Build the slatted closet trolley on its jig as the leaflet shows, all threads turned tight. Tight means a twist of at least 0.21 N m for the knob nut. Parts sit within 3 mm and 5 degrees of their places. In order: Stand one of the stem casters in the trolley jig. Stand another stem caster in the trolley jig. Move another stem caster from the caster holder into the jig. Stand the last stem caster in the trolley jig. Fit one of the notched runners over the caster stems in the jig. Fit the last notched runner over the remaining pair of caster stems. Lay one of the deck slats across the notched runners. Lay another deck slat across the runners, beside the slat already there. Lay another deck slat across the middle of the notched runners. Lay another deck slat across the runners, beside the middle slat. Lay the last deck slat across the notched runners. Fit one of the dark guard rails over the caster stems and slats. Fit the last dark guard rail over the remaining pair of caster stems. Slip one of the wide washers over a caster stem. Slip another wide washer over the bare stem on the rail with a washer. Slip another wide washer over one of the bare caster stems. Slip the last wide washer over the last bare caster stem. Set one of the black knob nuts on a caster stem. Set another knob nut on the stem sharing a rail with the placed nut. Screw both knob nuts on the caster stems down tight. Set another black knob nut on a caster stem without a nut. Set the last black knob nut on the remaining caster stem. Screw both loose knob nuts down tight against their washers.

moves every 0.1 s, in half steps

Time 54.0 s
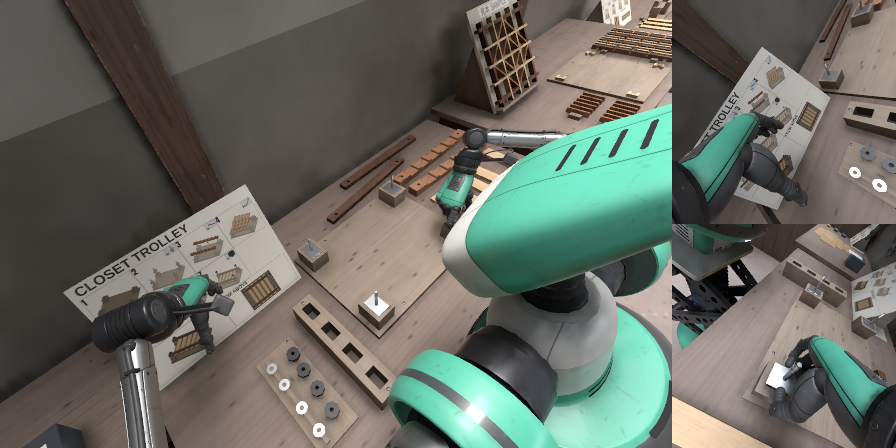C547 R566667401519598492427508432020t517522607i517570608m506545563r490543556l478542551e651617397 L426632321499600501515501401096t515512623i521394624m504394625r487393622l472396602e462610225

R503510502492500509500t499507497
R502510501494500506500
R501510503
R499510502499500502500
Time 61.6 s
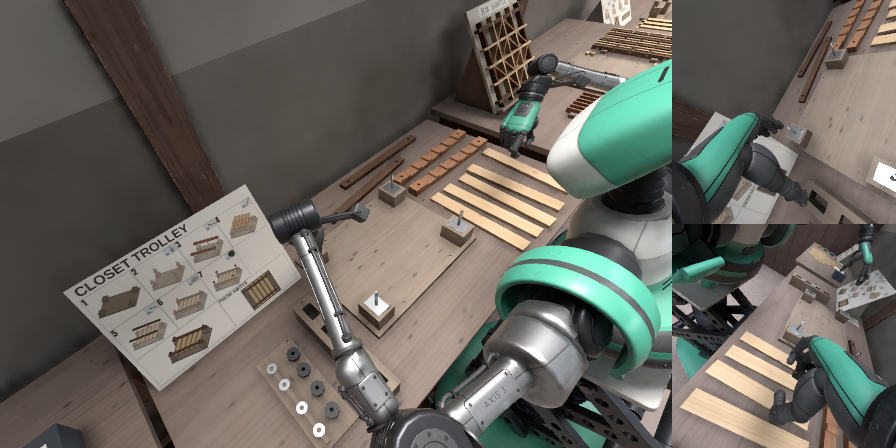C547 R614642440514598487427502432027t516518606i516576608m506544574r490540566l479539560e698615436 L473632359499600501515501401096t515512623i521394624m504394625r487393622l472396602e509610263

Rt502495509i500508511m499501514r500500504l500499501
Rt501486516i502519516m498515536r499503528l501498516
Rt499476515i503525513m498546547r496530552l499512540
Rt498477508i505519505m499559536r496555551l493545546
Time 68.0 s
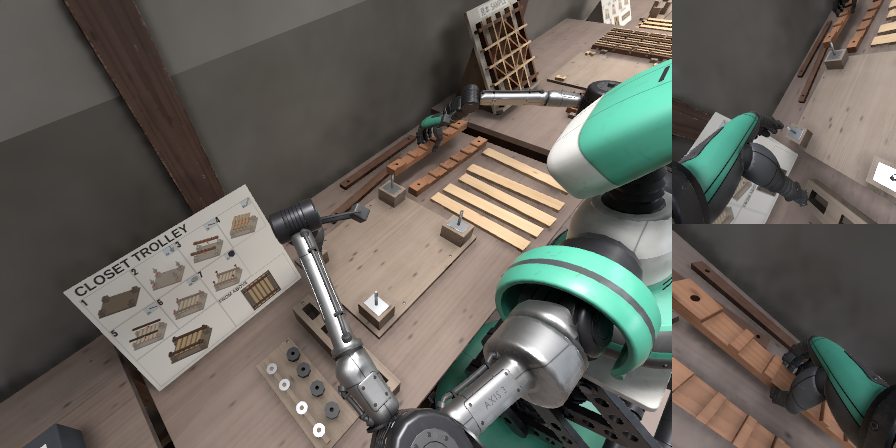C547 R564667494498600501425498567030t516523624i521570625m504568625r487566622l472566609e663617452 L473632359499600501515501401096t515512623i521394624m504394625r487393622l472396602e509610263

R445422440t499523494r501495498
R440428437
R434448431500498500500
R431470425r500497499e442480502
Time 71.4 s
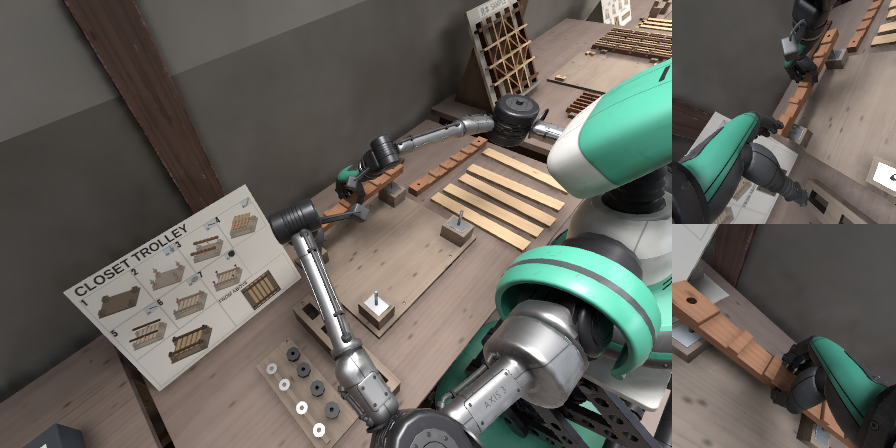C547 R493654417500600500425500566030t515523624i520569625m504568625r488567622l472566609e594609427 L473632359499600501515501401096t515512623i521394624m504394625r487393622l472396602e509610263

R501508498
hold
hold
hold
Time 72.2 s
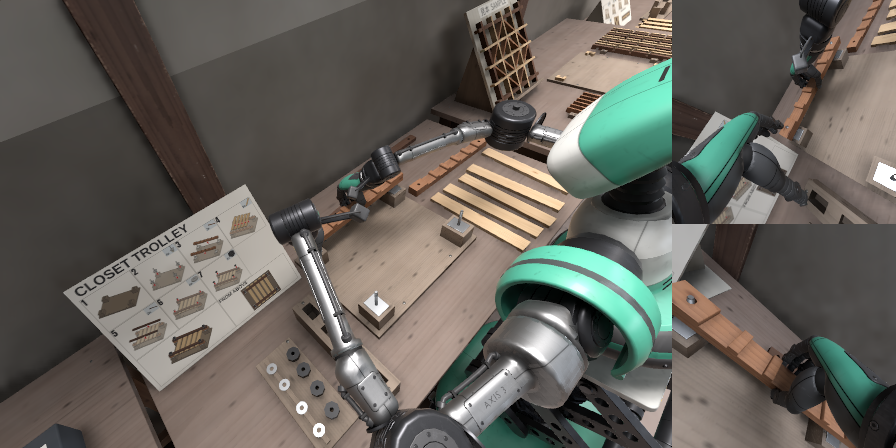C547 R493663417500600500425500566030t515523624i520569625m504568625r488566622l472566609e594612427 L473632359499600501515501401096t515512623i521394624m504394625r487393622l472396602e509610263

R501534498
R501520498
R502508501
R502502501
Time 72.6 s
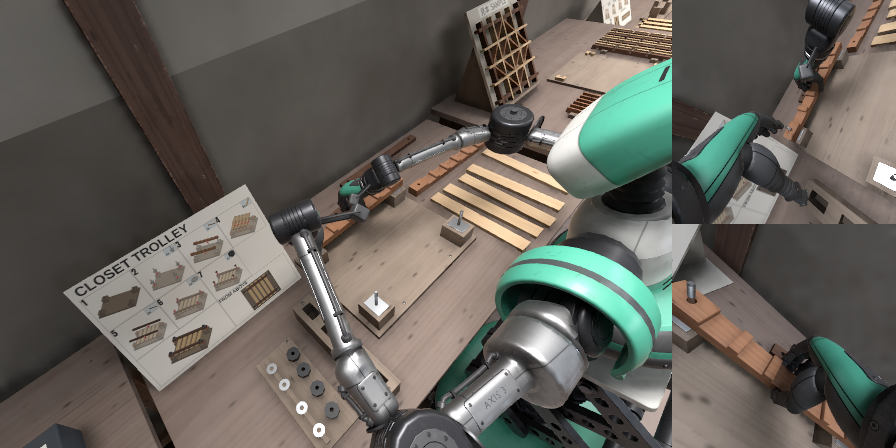C547 R493667417500600500425500566030t515523624i520569625m504568625r488566622l472566609e594615427 L473632359499600501515501401096t515512623i521394624m504394625r487393622l472396602e509610263

Re502492501
hold
Rt500523493m501492497
Rt500517496i500491498m501494498r500497499
Rt500506499i500497499m500498499r500499500
Rt500499500i500501500m499501500r500501500l500501500
Rt500499500i500502500m499501500r500502500l500502500
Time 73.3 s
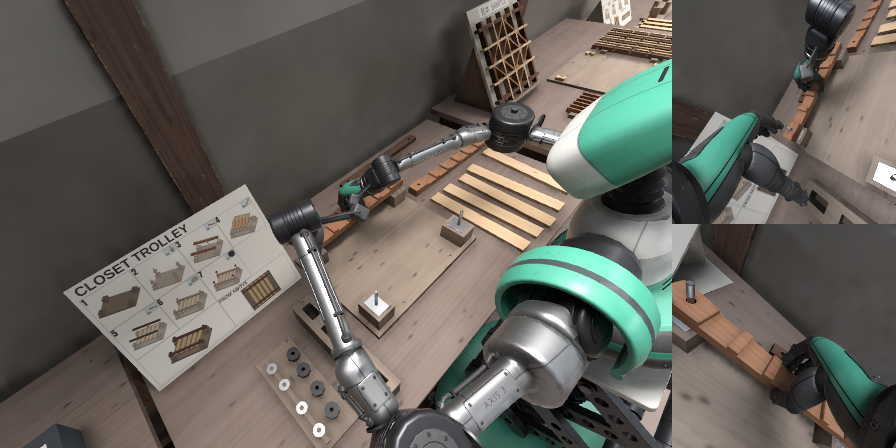C547 R494667417500600500425500566032t515522625i521570625m504568625r487567622l472566609e594614427 L473632359499600501515501401096t515512623i521394624m504394625r487393622l472396602e509610263

Rt500499500i500502500m500502500r500502500l500503500
Rt500498500i500502500m500503500r500503500l500503500
Rt500495500i500505500m500506500r500507500l500507500
Rt500492500i500508500m500509500r500511500l500512500
Rt500494500i500506500l500511500
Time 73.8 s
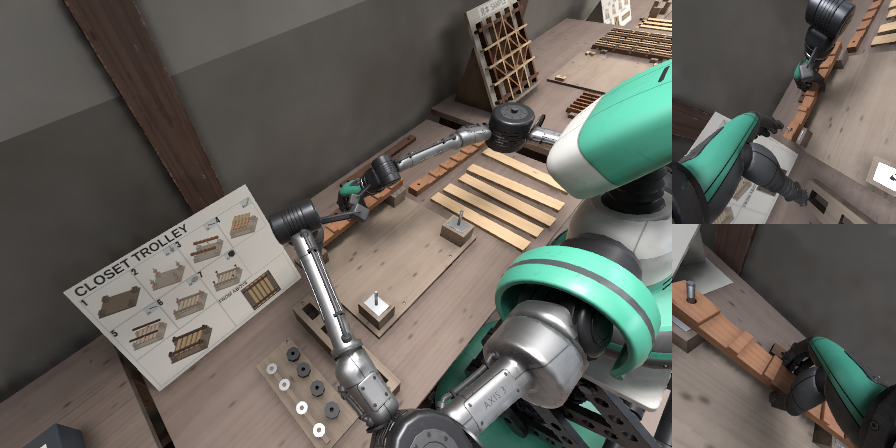C547 R494667417500600500425500566041t515518625i521574625m503574625r487573622l472572609e594614427 L473632359499600501515501401096t515512623i521394624m504394625r487393622l472396602e509610263

Rt500497500l500508500
hold
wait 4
R500498500
R500494500
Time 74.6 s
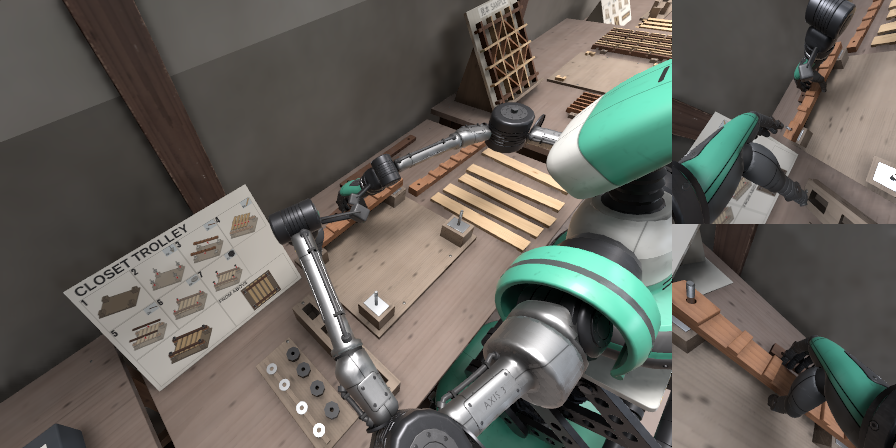C547 R494667417500600500425500566050t515514625i521579625m504580625r487580622l472582609e594614427 L473632359499600501515501401096t515512623i521394624m504394625r487393622l472396602e509610263

R500478500
R503456502t500499500i500502500m500502500r500502500l500502500
R519438514
R539434529
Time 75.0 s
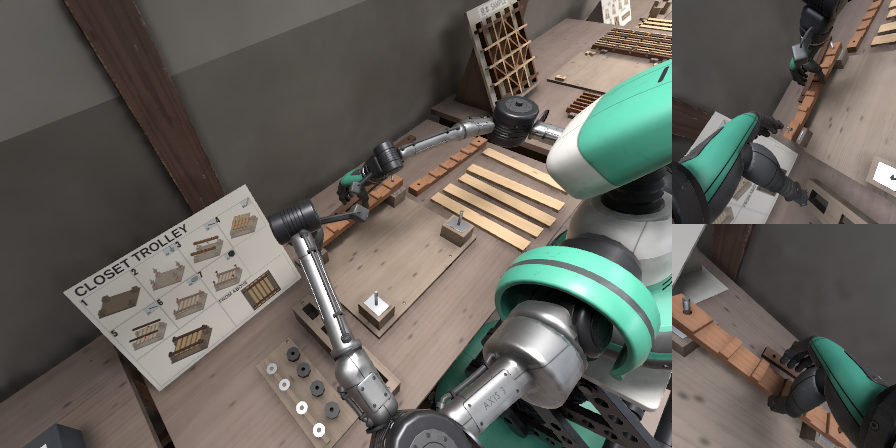C547 R496657419500600501425500566053t515513625i521581625m504581625r487581622l472584609e595611429 L473632359499600501515501401096t515512623i521394624m504394625r487393622l472396602e509610263

R568450549e564472556
R592472569500502500500e589482569
R602484578e605490570
R602486578e607496559
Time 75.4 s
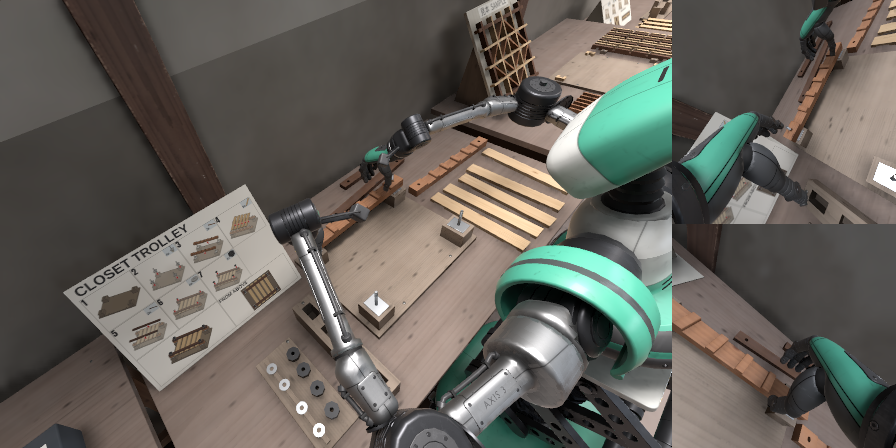C547 R515651433499600501425499567053t515513625i521581625m504581625r487582622l472584609e612607442 L473632359499600501515501401096t515512623i521394624m504394625r487393622l472396602e509610263

R604490576498502499500e606504549
R604494576e610506540
R602512575e609512530
R599526576501502498500e609516521
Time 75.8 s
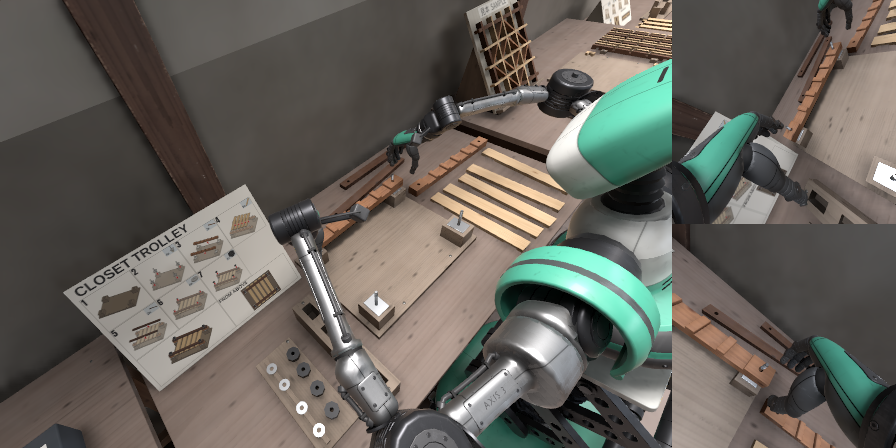C547 R536651450499600501426498567053t515513625i521581625m504581625r487582622l472584609e636608451 L473632359499600501515501401096t515512623i521394624m504394625r487393622l472396602e509610263

R597536574e606522511
R598540573498502499500e604524503
R598540573498502499500e602522495
R597542572e597520487
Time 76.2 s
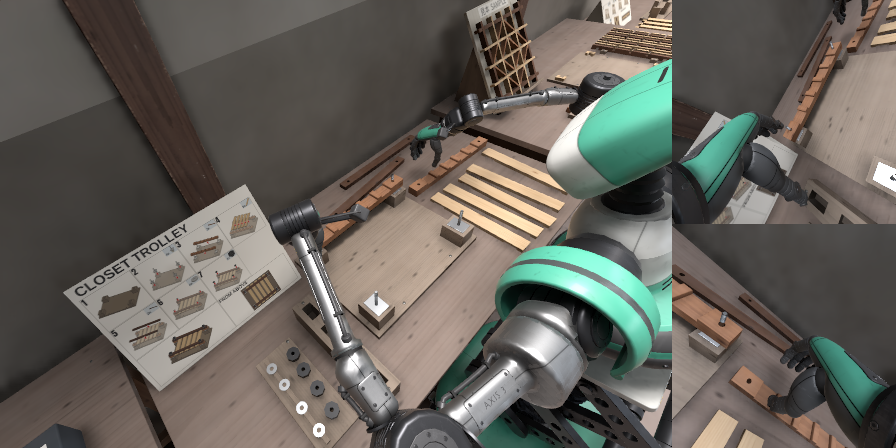C547 R557660466499600501427499568053t515513625i521581625m504581625r487582622l472584609e658613453 L473632359499600501515501401096t515512623i521394624m504394625r487393622l472396602e509610263

R596540573500502500500
R595538571500502500500
R589540565
R577538557500502500500
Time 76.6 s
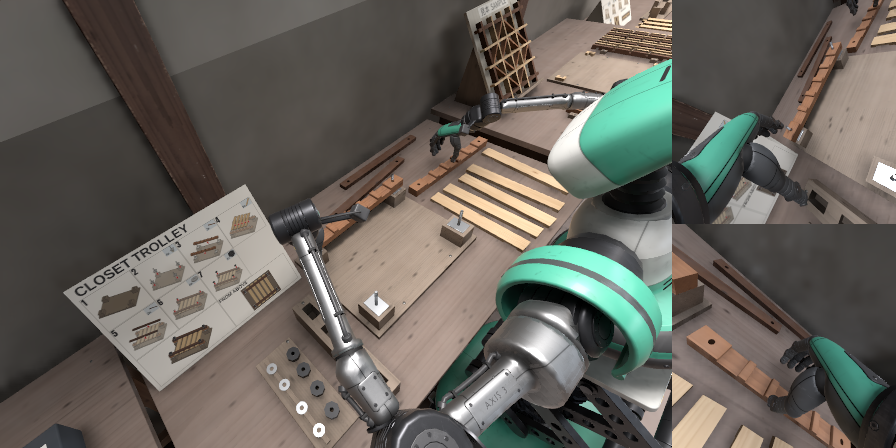C547 R576668481499600501428498569053t515513625i521581625m504581625r487582622l472584609e677617448 L473632359499600501515501401096t515512623i521394624m504394625r487393622l472396602e509610263

R552538542
R528536522
R512524507
R503510502
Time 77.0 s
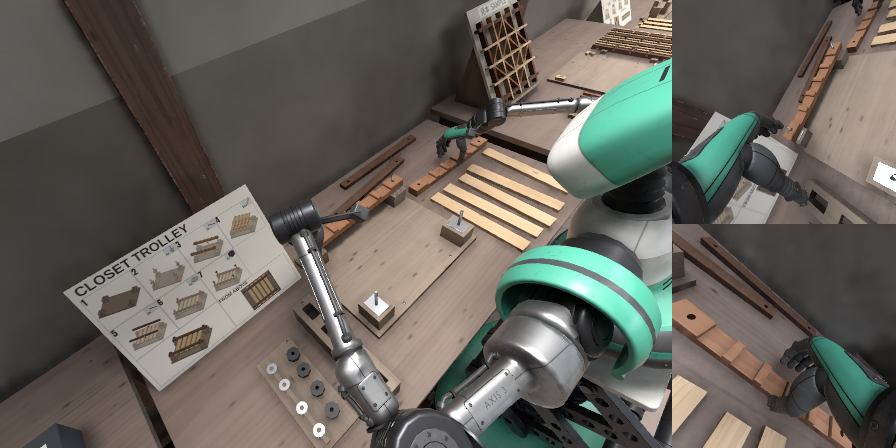C547 R582675485499600501428498570053t515513625i521581625m504581625r487582622l472584609e682619446 L473632359499600501515501401096t515512623i521394624m504394625r487393622l472396602e509610263

R500502500
hold
hold
R501518498499502497500
R502536497
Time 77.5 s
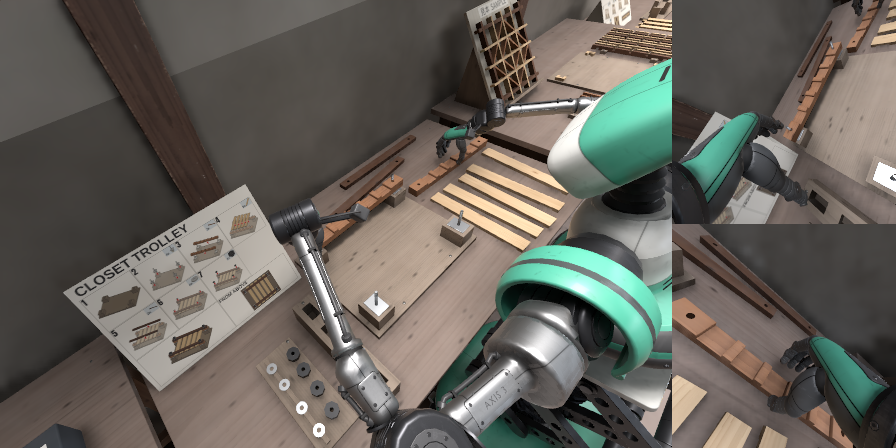C547 R582676485499600501429499570053t515513625i521581625m504581625r487582622l472584609e682619446 L473632359499600501515501401096t515512623i521394624m504394625r487393622l472396602e509610263

R501542498
R500532500
R501518498
hold
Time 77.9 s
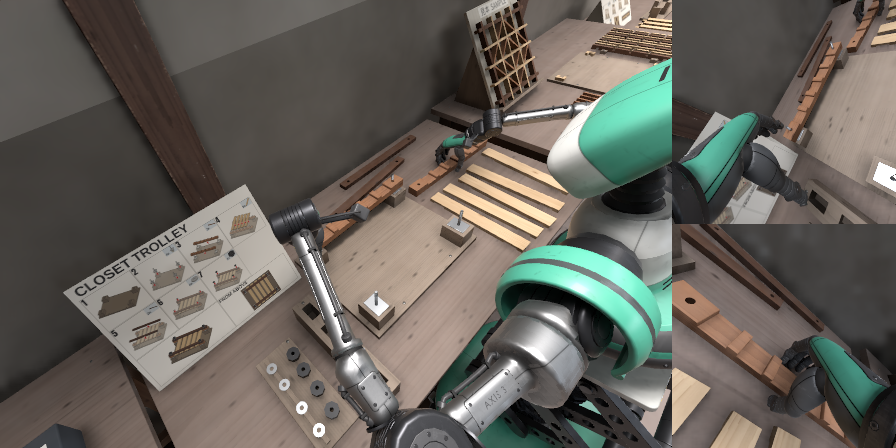C547 R582683485500600501429499570053t515513625i521581625m504581625r487582622l472584609e681621446 L473632359499600501515501401096t515512623i521394624m504394625r487393622l472396602e509610263

R501502498
R500502500t500503500i500497500m501497500r500497500l500498500
Rt500506500i500495500m501495500r500495500l500496500
hold
Ri500495500m500495500r500495500l500496500
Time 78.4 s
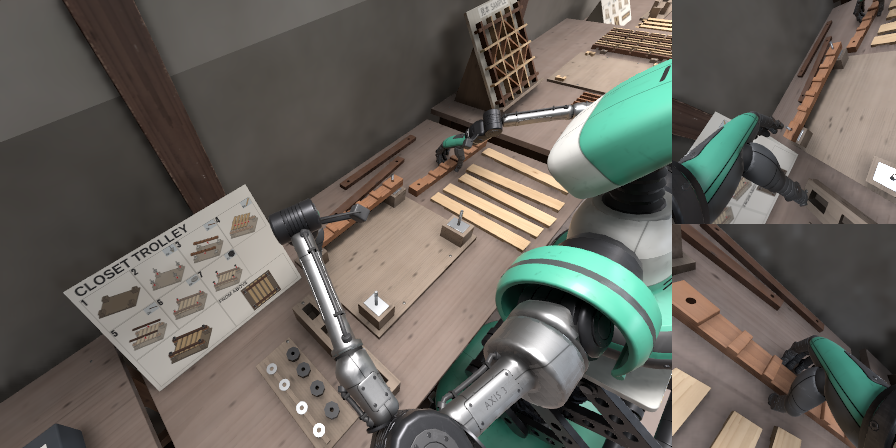C547 R582683485500600501429499570047t515516625i521577625m504578625r487578622l472581609e681621446 L473632359499600501515501401096t515512623i521394624m504394625r487393622l472396602e509610263

Rt500505500i500495500m500495500r500494500l500496500
Ri500495500m500495500r500494500l500496500
Rt500505500i500495500m500495500r500494500l500496500
Rt500505499i500495500m500495500r500494500l500496500
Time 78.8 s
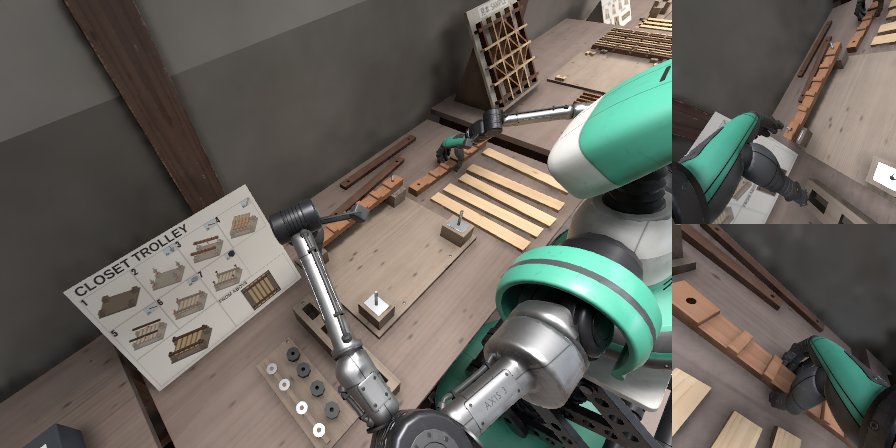C547 R582683485500600501429499570039t515518625i521573625m504573625r487572622l472577609e681621446 L473632359499600501515501401096t515512623i521394624m504394625r487393622l472396602e509610263

Rt500506499i500495500m500495500r500494500l500496500
Rt500506500i500495500m500495500r500494500l500496500
Rt499500500i500494500m499500500r500499499l500495500
Rt500505499i500497499m500499499r500498499l500494500
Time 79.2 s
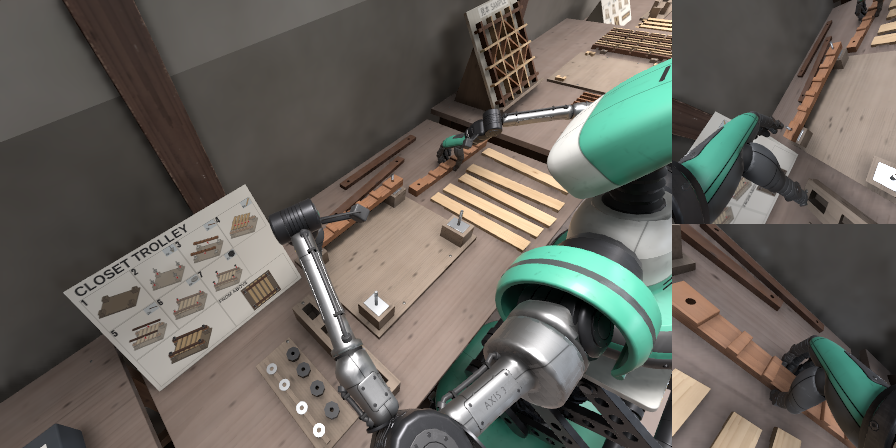C547 R582683485500600501429499570033t515521625i521570626m504568626r487566622l472571609e681621446 L473632359499600501515501401096t515512623i521394624m504394625r487393622l472396602e509610263

Rt501514496i500494498m500497498r500497499
Rt502523494i500490497m500494498r500497499
Rt502524493i500488497
Rt502523494m500493498r501496499l501499500
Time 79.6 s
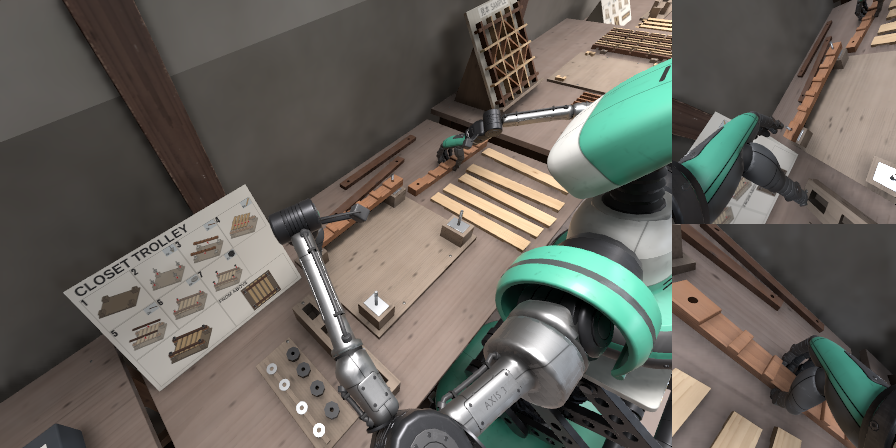C547 R582683485500600501429499570031t515523624i521570625m504568625r487566622l472566609e681621446 L473632359499600501515501401096t515512623i521394624m504394625r487393622l472396602e509610263

Ri500487497r501497499
Rt501522494
hold
hold
R499478497
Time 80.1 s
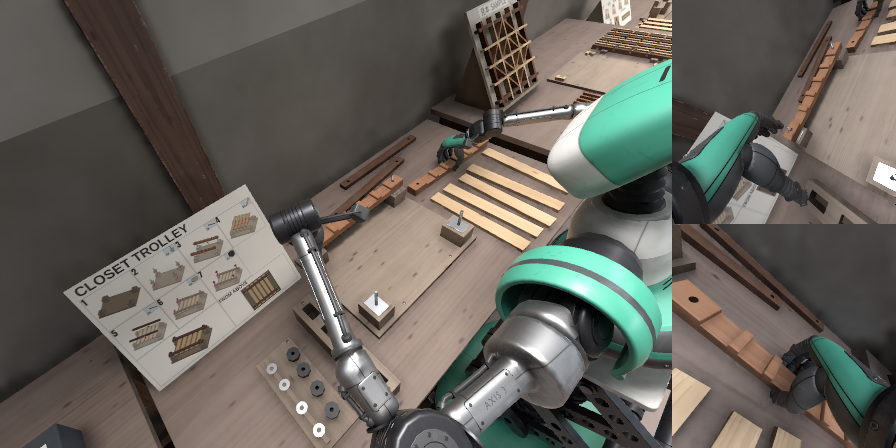C547 R582683485500600501429499570031t516523624i521570625m504568625r488566622l473566609e681621446 L473632359499600501515501401096t515512623i521394624m504394625r487393622l472396602e509610263

R497454493
R492424483e503478499
R487410468
R478408449
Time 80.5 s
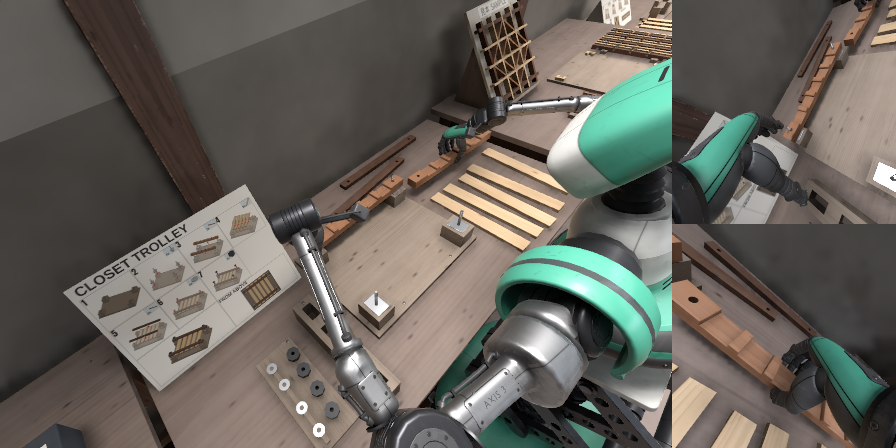C547 R580670481500600501429499570030t516523624i521569625m504568625r488566621l473566609e682617446 L473632359499600501515501401096t515512623i521394624m504394625r487393622l472396602e509610263

R469420432
R463438419500498500500
R459456411
R456472404e456482518
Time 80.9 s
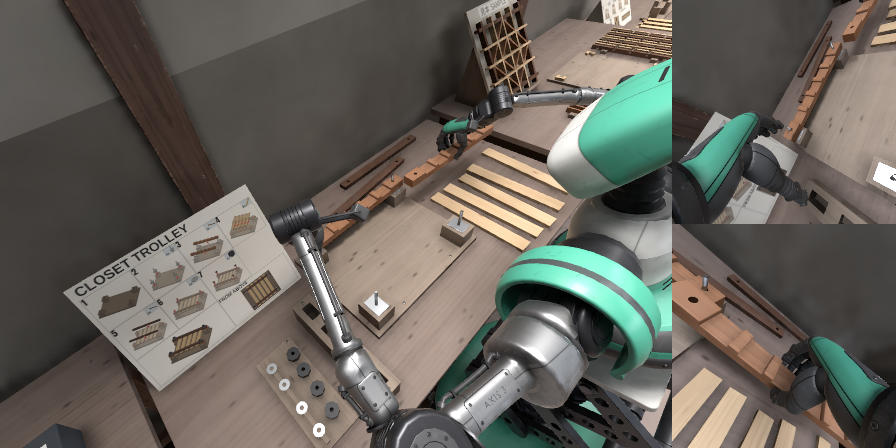C547 R574657467499600501428499570030t516523624i521569625m504568625r488566621l473566609e677614448 L473632359499600501515501401096t515512623i521394624m504394625r487393622l472396602e509610263

R456482400500498500500e445480517
R454488399e439486519
R454490399e430488518
R456490400498498499500e419482513
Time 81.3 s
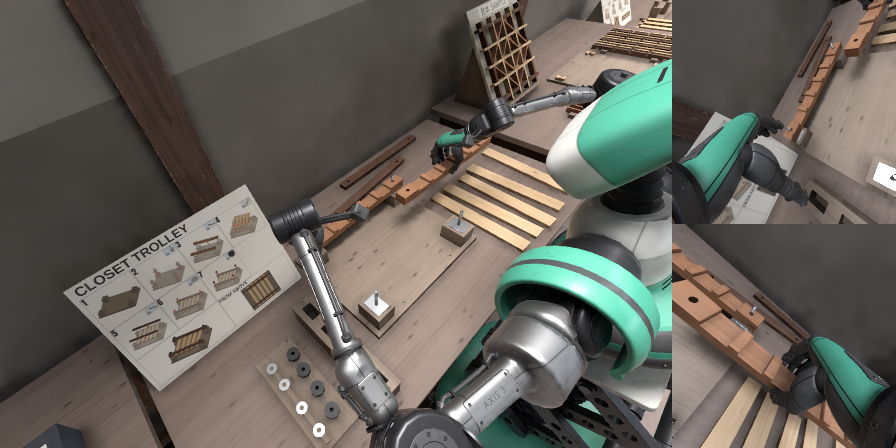C547 R565654446499600501428499569030t516523624i521569625m504568625r488566621l473566609e664611452 L473632359499600501515501401096t515512623i521394624m504394625r487393622l472396602e509610263

R456490400498496499500e417480509
R454490399e408480504
R454490399e402480498
R456490400500498500500e399480489
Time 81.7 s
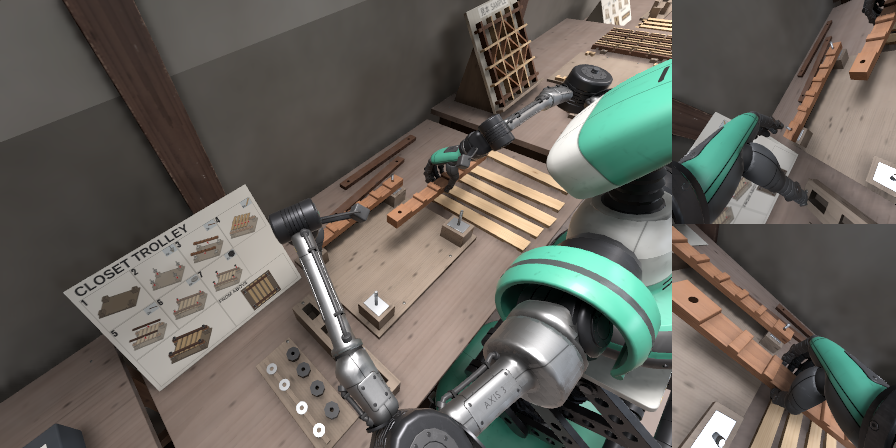C547 R554652421500600500427500568030t516523624i521569625m504568625r488566621l473566609e644607452 L473632359499600501515501401096t515512623i521394624m504394625r487393622l472396602e509610263

R456490400499496502500e398480479
R454490399t499522494
R456492400
R456490400500498500500
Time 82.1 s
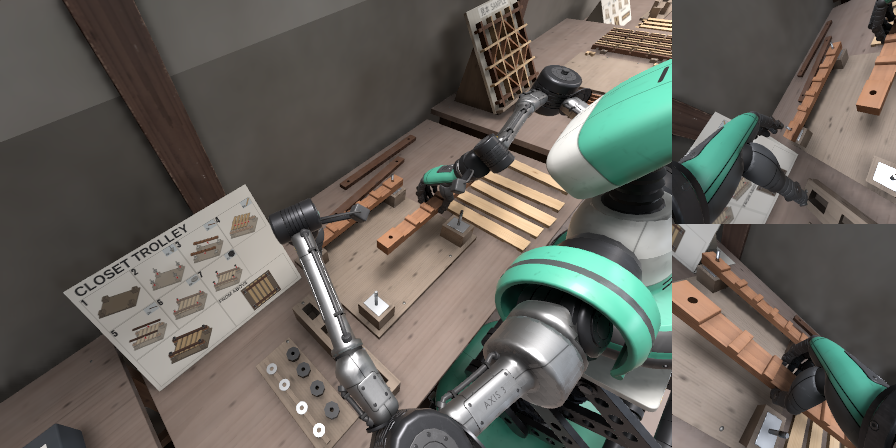C547 R546650402500600500425500567030t515523624i521569625m504568625r488566621l473566609e622603446 L473632359499600501515501401096t515512623i521394624m504394625r487393622l472396602e509610263

R456492400e403482444
R457494403500496500500
R461498408
R469506429
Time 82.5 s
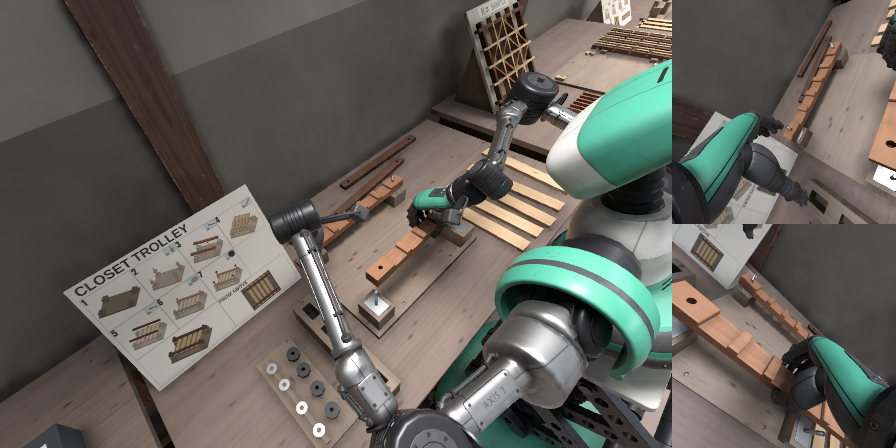C547 R536649378500600500424500565030t515523624i521569625m504568625r488567622l473566610e602600434 L473632359499600501515501401096t515512623i521394624m504394625r487393622l472396602e509610263

R479512454
R492510479
R499504494
hold
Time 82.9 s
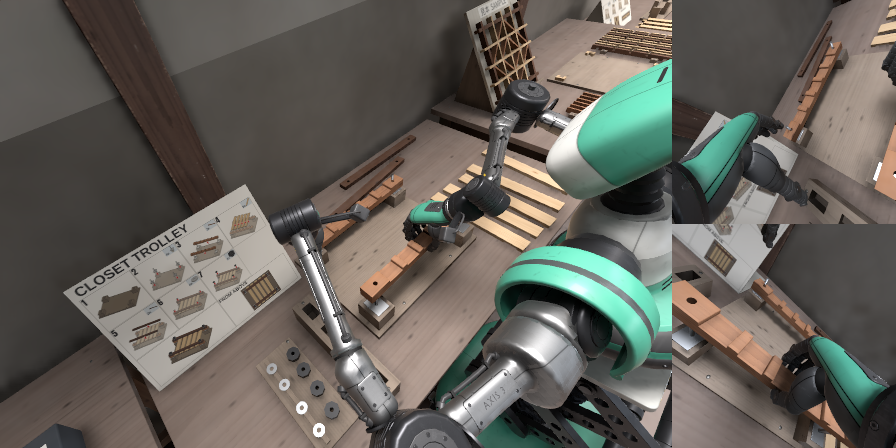C547 R533651372500600500424500565030t515523624i521569625m504568625r488567622l473566610e597601429 L473632359499600501515501401096t515512623i521394624m504394625r487393622l472396602e509610263

hold
hold
R501500498
R503502499
R504506498
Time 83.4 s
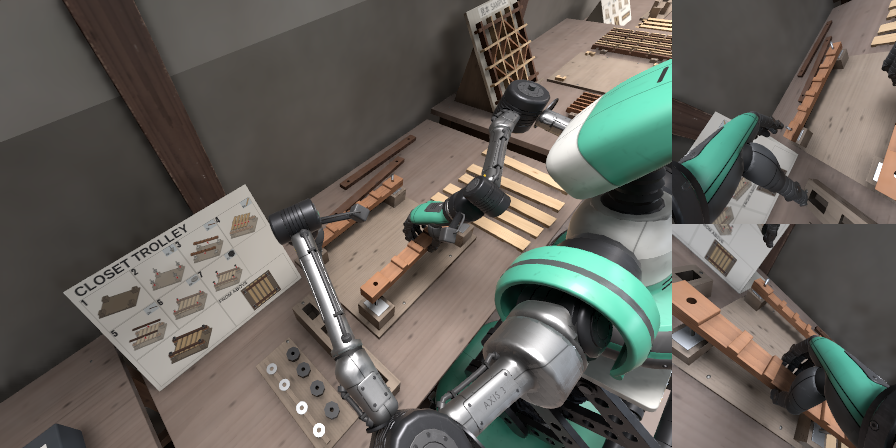C547 R534652372500600500424500565030t515523624i521569625m504568625r488567622l473566610e597602429 L473632359499600501515501401096t515512623i521394624m504394625r487393622l472396602e509610263

R504508498500502500500
R503510499
R500510500
R500510500
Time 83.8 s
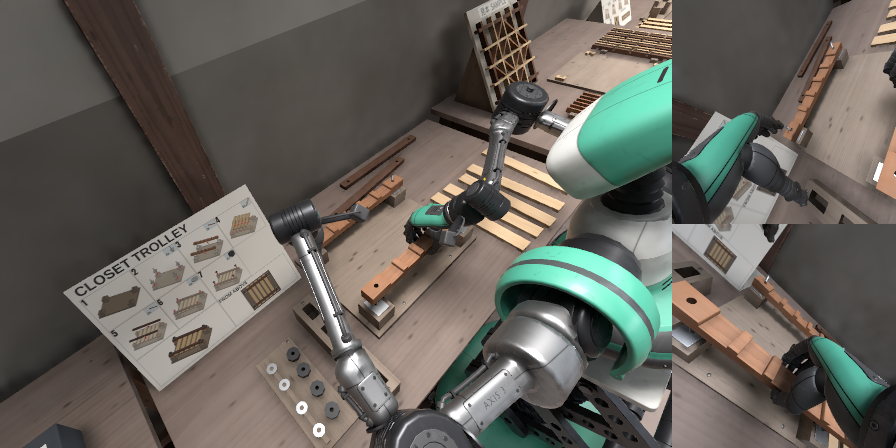C547 R534654372500600500425500566030t515523624i521569625m504568625r488567622l473566610e597603429 L473632359499600501515501401096t515512623i521394624m504394625r487393622l472396602e509610263

R500508500
R501506498
R501504498
Rt501523494r500498500
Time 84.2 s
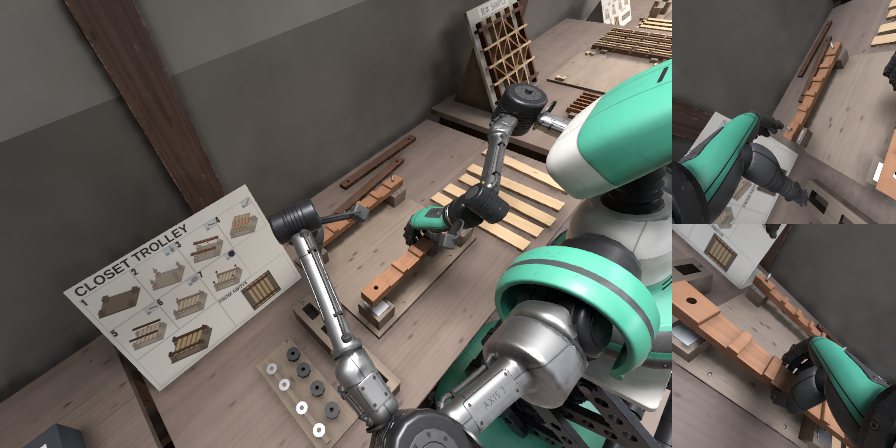C547 R534656372500600500425500566030t515523624i521569625m504568625r488567622l473566610e597603429 L473632359499600501515501401096t515512623i521394624m504394625r487393622l472396602e509610263

hold
hold
R502514501e500500500
R502532501r500496499e498504499
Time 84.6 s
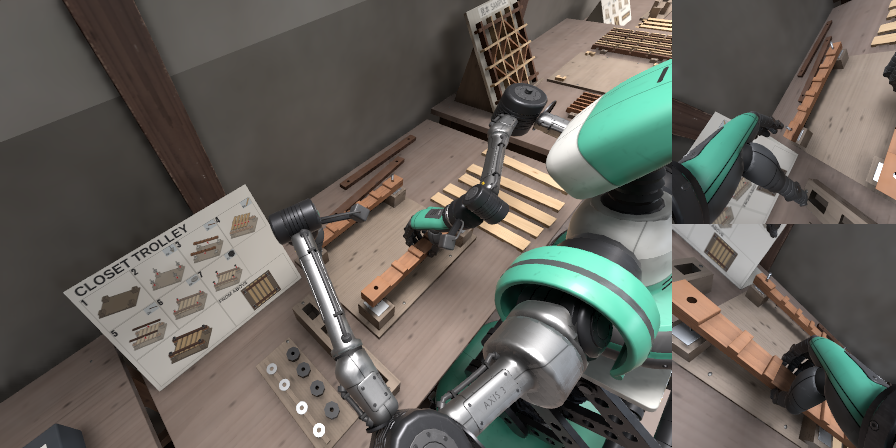C547 R534657372500600500425500566030t515523624i521569625m504568625r487567622l473566610e597603429 L473632359499600501515501401096t515512623i521394624m504394625r487393622l472396602e509610263

R499542502502500501500
R500542500
R500534500
R500522500
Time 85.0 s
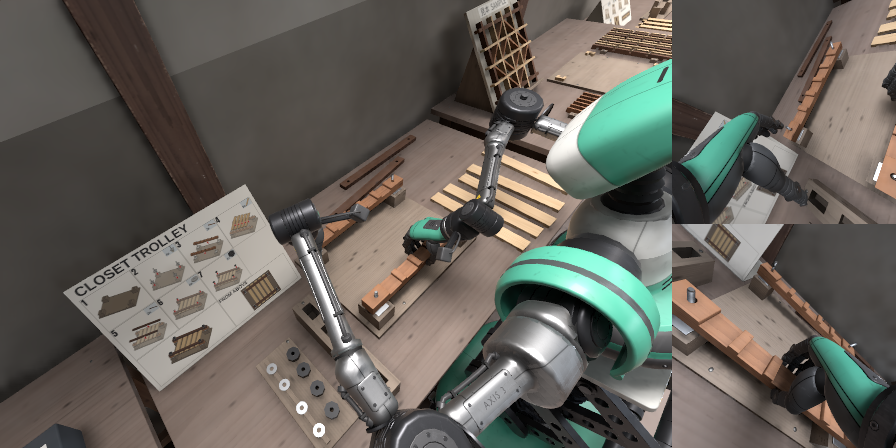C547 R534665372500600501425499566030t515523624i521569625m504568625r487566622l473566610e596607429 L473632359499600501515501401096t515512623i521394624m504394625r487393622l472396602e509610263

hold
hold
hold
Lm500501500
Li498500500m500515500r500508501l500501501
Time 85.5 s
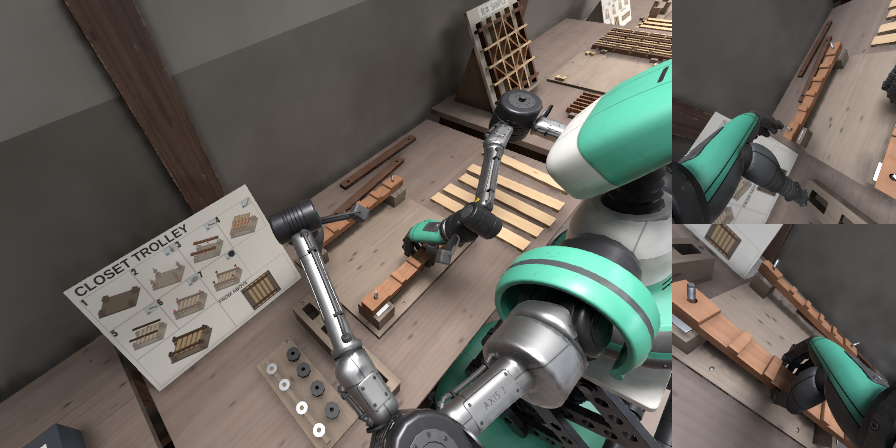C547 R534667372500600501425499566030t515523624i521569625m504568625r487566622l473566610e596607429 L473632359499600501515501401096t515512623i521394624m504394625r487393622l472396602e509610263

Li496500500m500547485r500538496l502520507
Li495500500m501556465r502563471l505552499
Li496500500m502544453r502555450l507563472
Lm502519463r502529450l505543453
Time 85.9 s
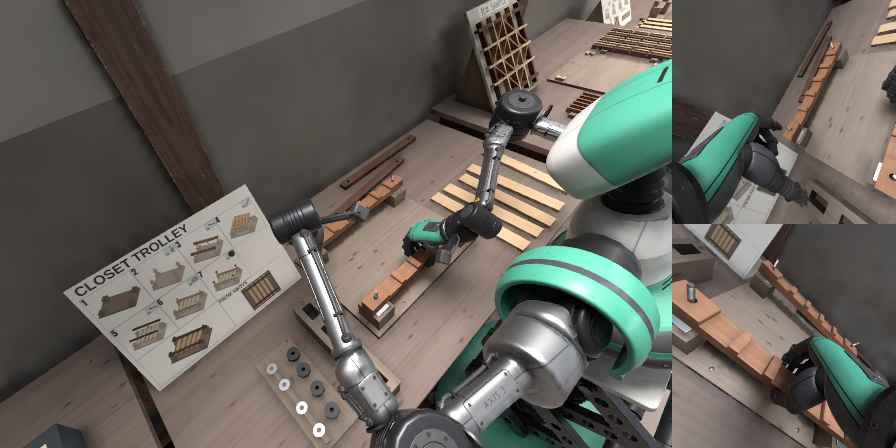C547 R534667372500600501425499566030t515523624i521569625m504568625r487566622l473566610e596607429 L473632359499600501515501401074t515512623i516395624m505451594r489454596l476446602e509610263

Lr501506474l502516460
Lm501501494l500501483
Lr501500498l501500497
Lm500500499r500499497l501500498
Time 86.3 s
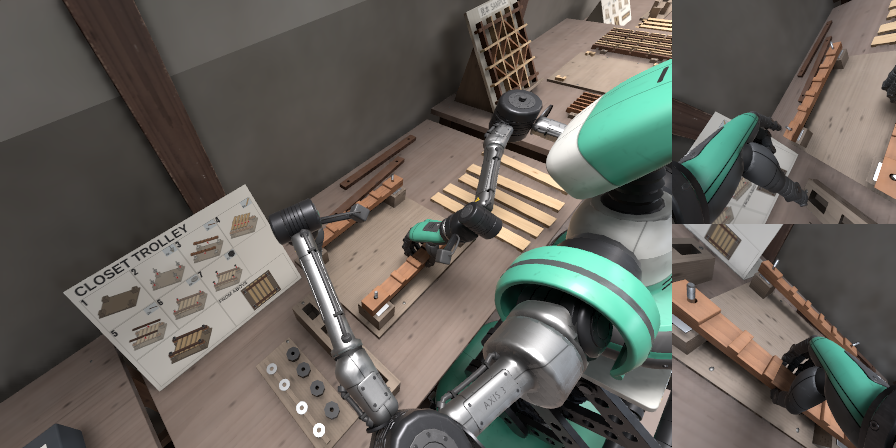C547 R534667372500600501425499566030t515523624i521569625m504568625r487566622l473566610e596607429 L473632359499600501515501401072t515512623i515395624m506456575r490460570l478462563e509610263

L501500498
L500500496r500500498
L501502491500498500500l500500498
L500504488500496500500
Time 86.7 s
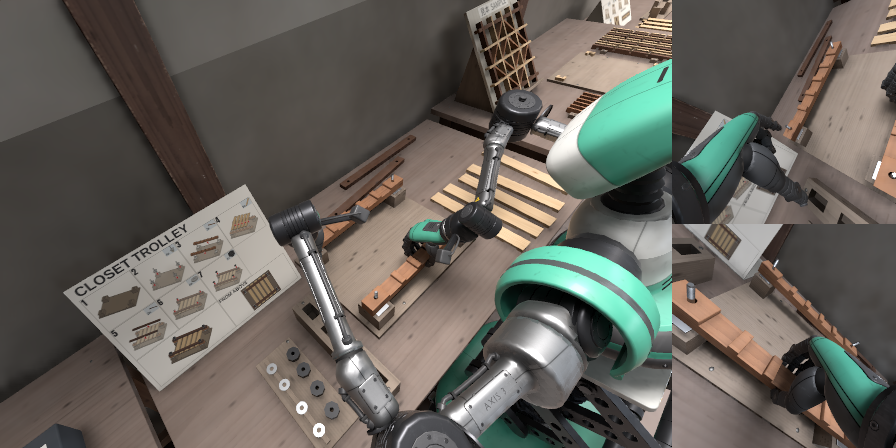C547 R534667372500600501425499566030t515523624i521569625m504568625r487566622l473566610e596607429 L473632358499600501515501401072t515512623i515395624m506456574r490460567l479462561e510611262

L501506487
L502506485499496497500
L504508486
L507510488499498497500
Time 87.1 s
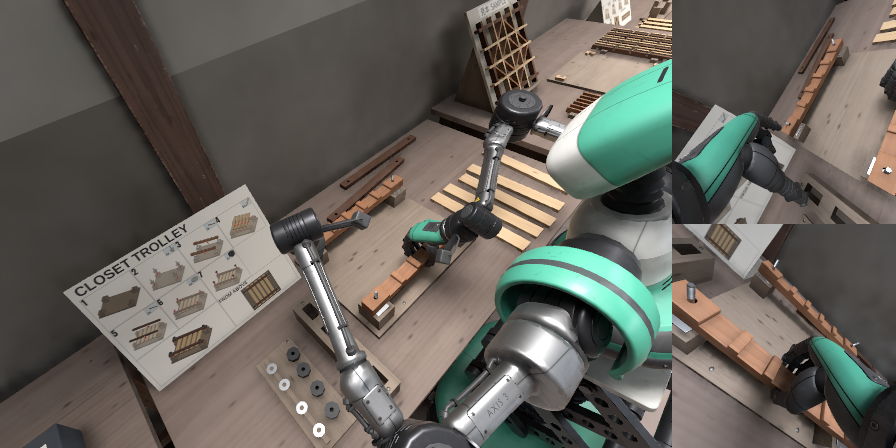C547 R534667372500600501425499566030t515523624i521569625m504568625r487566622l473566610e596607429 L474634355500600501518501402072t515512623i515395624m506456574r490460566l479462560e511613260

L511514490502498497500
L514514492502498497500e508518491
L518514497500500496500e506516494
L522514506501504494500e504512498
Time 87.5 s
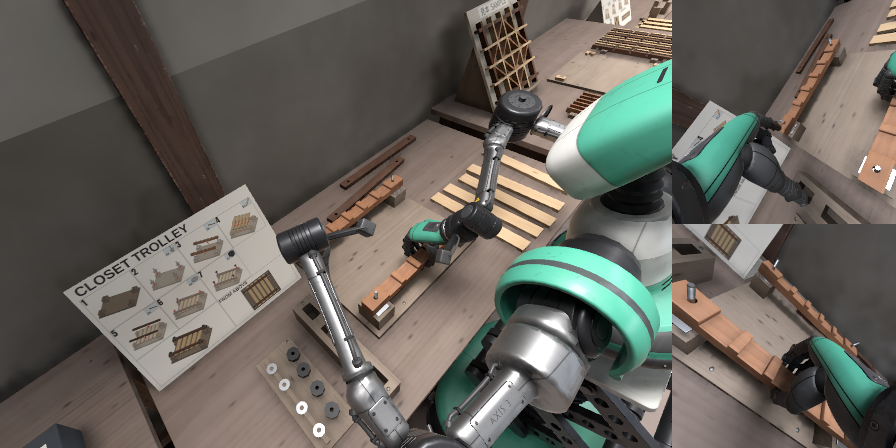C547 R534667372500600501425499566030t515523624i521569625m504568625r487566622l473566610e596607429 L477637354503600502519501402072t515512623i515395624m506456574r490460566l479462560e512617258

L525516513503506495500e503508499
L531514519502506497500e502502501
L535510524502508497500e498494503
R503500499 L540508530504512498500e496486507
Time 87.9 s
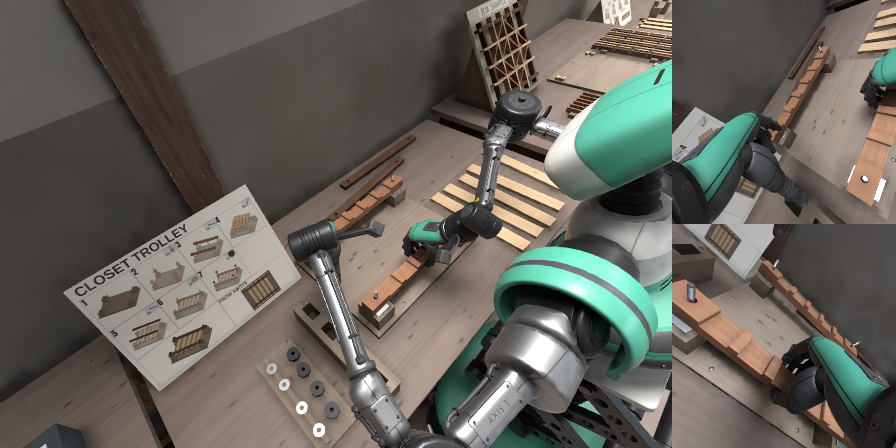C547 R534667372500600501425499566030t515523624i521569625m504568625r487566622l473566610e596608429 L483640358506600503514502401072t515512623i515395624m506456574r490460566l479462560e512617258

L543506534504512498500e492480509
L543504536503514499500e474594550
Re501502503 L545502537502514501500e491464515
R499500502 L544500539497516501500e502400515
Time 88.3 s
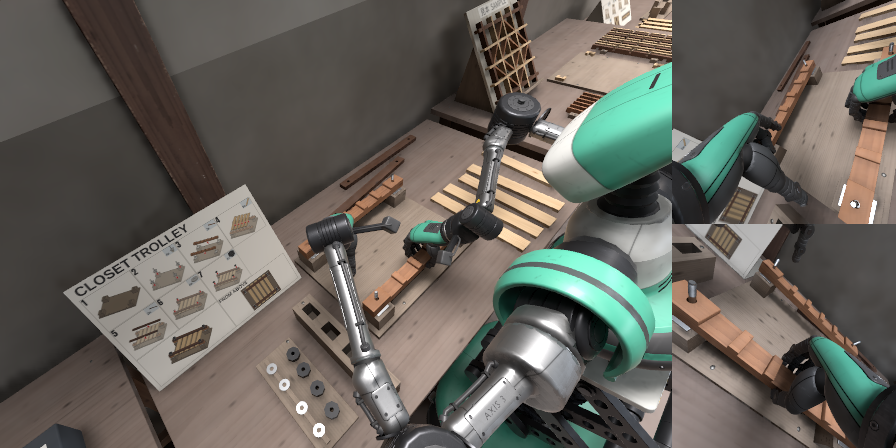C547 R534668372500600500425499566030t515523624i521569625m504568625r487566622l473566610e595609429 L491642364507600505506505400072t515512623i515395624m506456574r490460566l479462560e510615261

L544488539499516506500
L548508529497514505500
R500498500499500502500 L541500528500514504500
L534498526500512504500
